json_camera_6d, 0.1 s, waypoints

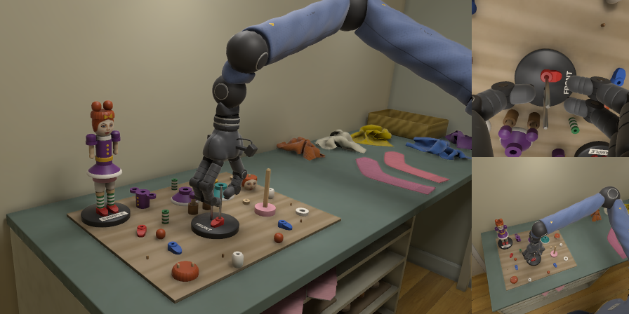R -39 104 1007, -9 96 27, -62 15 -77, 36, tips 0 -30 158, 15 29 161, -15 29 160. Camera 488, 6 -95 -30
{"arm": {"position": [-0.039, 0.104, 1.007], "rotation": [0.780, 0.235, -0.579, -0.618, 0.154, -0.771], "gripper": 0.036, "thumb": [0.000, -0.030, 0.158], "index": [0.015, 0.029, 0.161], "middle": [-0.015, 0.029, 0.160]}}

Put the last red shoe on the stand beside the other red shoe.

{"arm": {"position": [-0.044, 0.060, 0.991], "rotation": [0.771, 0.233, -0.592, -0.631, 0.162, -0.758], "gripper": 0.036, "thumb": [0.000, -0.030, 0.158], "index": [0.015, 0.028, 0.160], "middle": [-0.015, 0.029, 0.160]}}
